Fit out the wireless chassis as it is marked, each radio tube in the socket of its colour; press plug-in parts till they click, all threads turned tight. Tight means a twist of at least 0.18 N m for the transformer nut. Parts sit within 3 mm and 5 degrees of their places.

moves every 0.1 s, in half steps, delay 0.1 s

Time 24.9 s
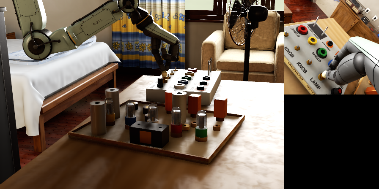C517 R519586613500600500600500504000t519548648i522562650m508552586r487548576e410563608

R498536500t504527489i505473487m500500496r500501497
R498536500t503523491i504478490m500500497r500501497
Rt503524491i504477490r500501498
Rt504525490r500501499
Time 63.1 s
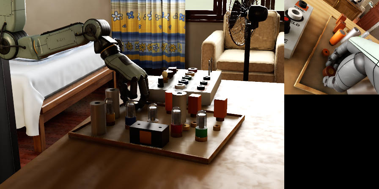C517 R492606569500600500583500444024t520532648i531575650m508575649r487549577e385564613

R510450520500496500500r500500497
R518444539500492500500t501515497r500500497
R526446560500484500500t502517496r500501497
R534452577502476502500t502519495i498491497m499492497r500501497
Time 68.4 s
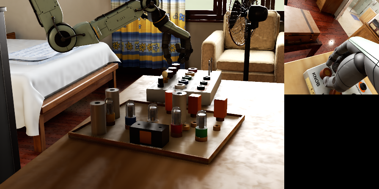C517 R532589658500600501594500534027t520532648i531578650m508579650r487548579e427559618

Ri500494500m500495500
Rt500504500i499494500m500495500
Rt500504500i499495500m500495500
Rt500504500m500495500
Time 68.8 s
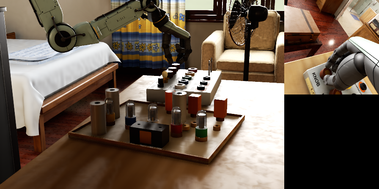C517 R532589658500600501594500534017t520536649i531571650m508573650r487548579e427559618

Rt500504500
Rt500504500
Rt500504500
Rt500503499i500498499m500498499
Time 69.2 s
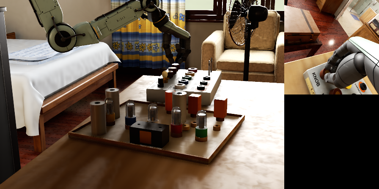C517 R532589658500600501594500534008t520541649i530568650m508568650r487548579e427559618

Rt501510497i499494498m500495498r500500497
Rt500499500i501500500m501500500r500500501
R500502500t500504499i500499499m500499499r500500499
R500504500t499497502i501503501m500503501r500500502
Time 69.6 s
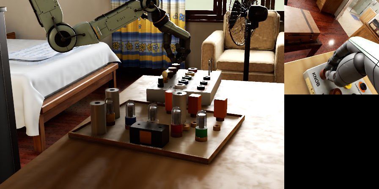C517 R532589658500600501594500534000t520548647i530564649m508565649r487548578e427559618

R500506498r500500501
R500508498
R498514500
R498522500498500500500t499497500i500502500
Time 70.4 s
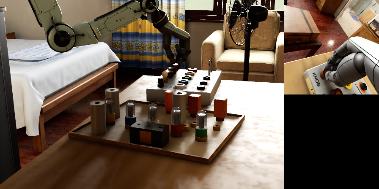C517 R532590658501600501594499535002t520546648i530566649m508567649r487548580e427559618

Rt501508497i500498499m500496498r500500497
R498526498t501510497i499497499m500495498r500500496
R498530498t501508498m500498499r500500496
R500530498r500500497
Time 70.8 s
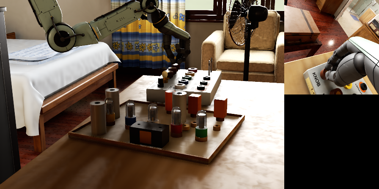C517 R532590658500600501594499535000t520548647i530565649m508563648r487548577e427559618

Rt500502499i501500500r500500497
Rt500501500i501501500m500501501r500500497
Rt500499501i501502501m500501501r500501497
R500528500t499500500i500501500r500501497
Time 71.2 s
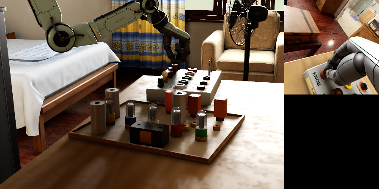C517 R532590658501600501594499534000t521551646i530564648m508564648r487549573e427559618

R500532500t499500500
R500536500t499499501i500501501r500501498
R500538498t499500500r500501500
Rt500504499i500499500m500499500r500501499
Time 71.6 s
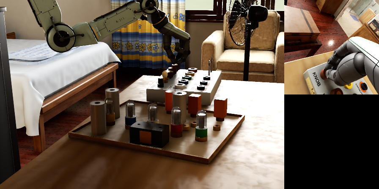C517 R532590658501600501594499534000t521551646i530564648m508564648r487550570e427559618

Rt500502500m500501500
Rt499500500i500501500
R500536498t499499501i500502501m500502501
R500522500t499498501r500500501
R500506498t500501500i500500501m500499500
R498492490m501500500
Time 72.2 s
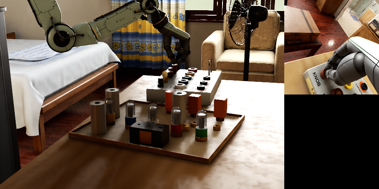C517 R532590658500600501594499534000t520551647i530564649m508565648r487551569e427559618

R496478480500502500500t500499500i501501500m500501500
R492472459500512498500t500492502i501508501m500508502r500499502
R487476435500524500500t499477502i502519501m500521502r500499506
R485484423500530500500t499469502i500528501m500528501r500499507
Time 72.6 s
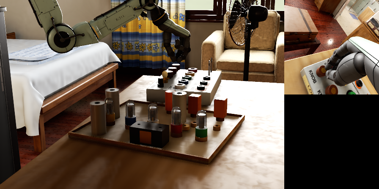C517 R531586653500600500595500531000t520548647i531567649m508567649r487550570e426560617

R488488421500534500500t500476500i500522500m500522500r500499507
R488492419498536500500
R486492421498536500500
R485492422498536500500t500498500
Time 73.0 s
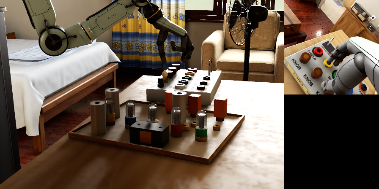C517 R528583636501600501600499506058t520518649i531595650m508595650r487549579e421561613

R486492419498536500500
R488494419498536502500
R488496419498536502500
R488496419498536500500
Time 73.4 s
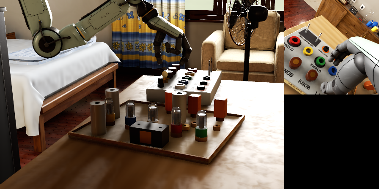C517 R524581618500600501598500478060t520516649i531595650m508596650r487549579e417562611

R486496419498536500500
R486496421498536500500
R486496421498536500500
R488496419498536500500
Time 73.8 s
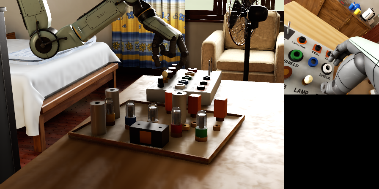C517 R521580600500600501588500452060t520516649i531595650m508596650r487549579e416562609

R488496419498536500500
R486496419498536500500
R486496421500536500500
R488496421500536500500
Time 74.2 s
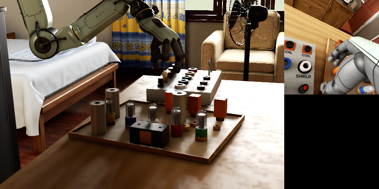C517 R518580582500600500571500430060t520516649i531595650m508596650r487549579e417562606

R488496419498536500500
R486496419498536500500
R486496421498536500500
R486496421498536502500
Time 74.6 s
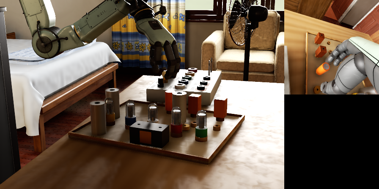C517 R515579564501600501549500413060t520516649i531595650m508596650r487549579e421561603

R488498421498536502500
R488498421498536500500
R488498419498536500500
R486500419498536500500
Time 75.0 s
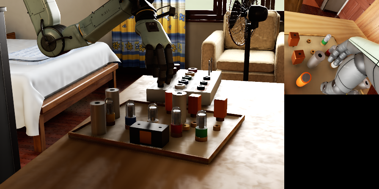C517 R512578546500600501523500403060t520516649i531595650m508596650r487549579e427559598

R486500421498536500500
R486502421498536500500
R486504421498536500500
R486508421500536500500
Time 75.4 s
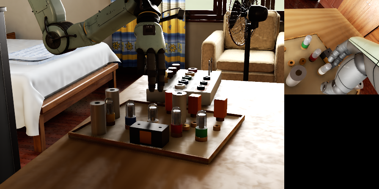C517 R509578528500600500495500400060t520516649i531595650m508596650r487549579e434556591

R486510421500534500500
R487516423498534500500
R488520427498532500500
R490528441498522500500
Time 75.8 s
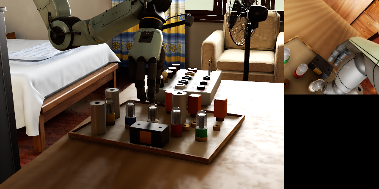C517 R505581511500600501468501405060t520516649i531595650m508596650r487549579e440550582

R493534456498512500500
R495534476
R500526492
R500516500
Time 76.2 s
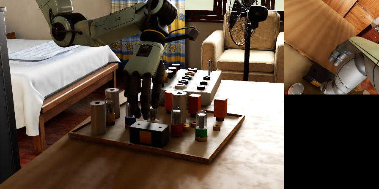C517 R504588500500600500457500410060t520516649i531595650m508596650r487549579e443547577

hold
hold
hold
R507512496
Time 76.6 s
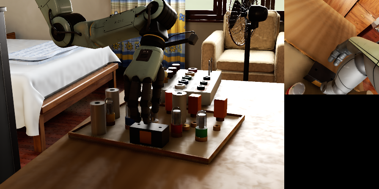C517 R504590500500600500458500409060t520516649i531595650m508596650r487549579e442548577

R513526491500498498500
R513536491
R507540495t500502500i499498500m500498500
R502536500t500506500i499495500m500494500
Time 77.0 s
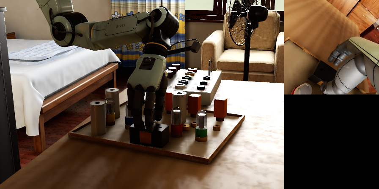C517 R506596499500600500459500409060t520516649i531595650m508596650r487549579e443547577

R498528500i500495500
R500514500t500505500i500494500m500494500
R500504500t500499500i500494500m500494500
Ri500494500m500494500
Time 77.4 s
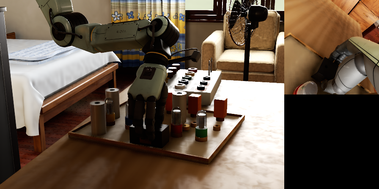C517 R506601499501600500459500409049t519521649i531589650m508589650r487549579e443547577

Rt500506499i500497499m500497499
Rt501520496i499493498m500493497r500500498
Rt502531493i499488497m499489496r500500496
R500496502t503533492i499486497m499486495
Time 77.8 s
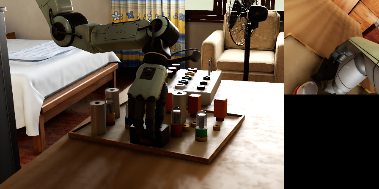C517 R506601499501600500459500409045t519523648i531587650m508587650r487549578e443547577

R500480500t503533492i498484497m499485495r500500497
R500460500m500484495r500500497
R502434502i498483496r500500497
R504412507r500501497
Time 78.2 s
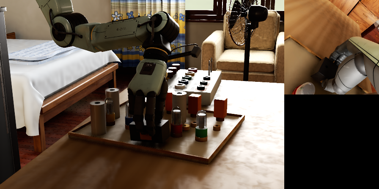C517 R506597499501600500459500409044t520524649i530587650m508587650r487549574e443547577

R507400517500498500500r500501497
R510398529500494502500
R518410548500486502500r500501497
R527426566500478500500
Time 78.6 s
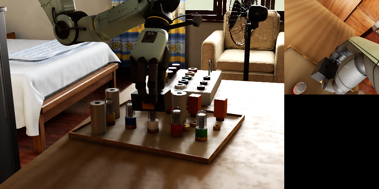C517 R508576504501600499462500408044t520524649i531587650m509587650r487550570e445546577

R533454585500472500500
R537476597502468502500r499501499
R538492599502466502500
R540494598500466500500
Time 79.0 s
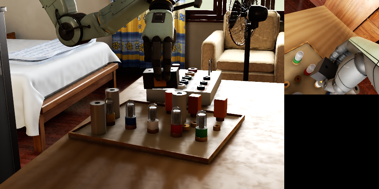C517 R516569523501600500483500401044t520524649i531587650m509587650r486551568e446548585

R538496599500466500500
R538492599502466500500
R537492597502466500500
R537494597502466500500
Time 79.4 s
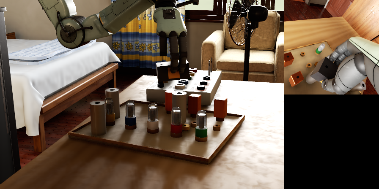C517 R525569545501600500510500400044t520524649i531587650m509587650r486552568e444551594

R538494599502466500500
R538492599500466500500
R538492599500466500500
R537494597502466500500
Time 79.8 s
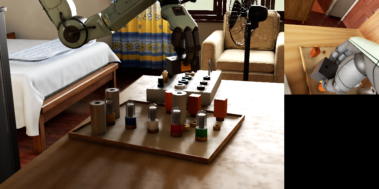C517 R534569567500600499535499406044t520524649i531587650m509587650r486552568e443553602

R537492597502466500500
R537492597502466500500
R537492597502466500500
R537494597502466500500
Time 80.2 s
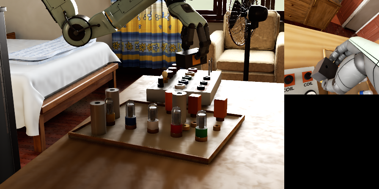C517 R542568588500600500559500419044t520524649i531587650m509587650r486552568e444552608

R537494597500466500500
R537494597500466500500
R537494597502466500500
R538496599502466500500
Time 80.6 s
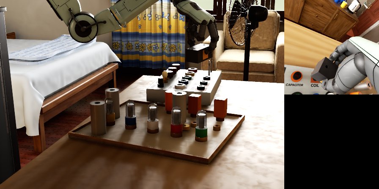C517 R551569610500600500578500437044t520524649i531587650m509587650r486552568e448550615

R537496597502466498500
R537498593502468498500
R533500583502470500500
R529500574500474500500
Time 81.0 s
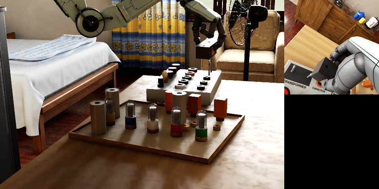C517 R560570631500600500591500459044t520524649i531587650m509587650r486552568e452547621

R525504562500480498500
R518508549502486498500
R510512531
R505514513
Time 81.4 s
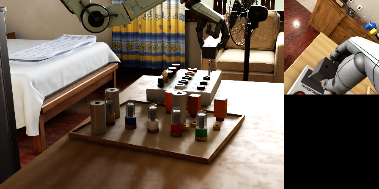C517 R565573645500600500596500472044t520524649i531587650m509587650r486552568e456543625

hold
R500498498
R500492498500500500500
hold
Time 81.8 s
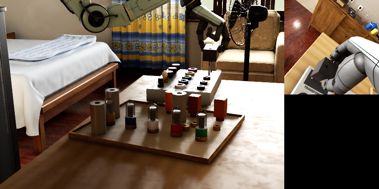C517 R565575646500600501596500472044t520524649i531587650m509587650r486552568e456543626

R498492498498500500500
R496494499490500502500
R496496499484498501500
R496498501488498500500
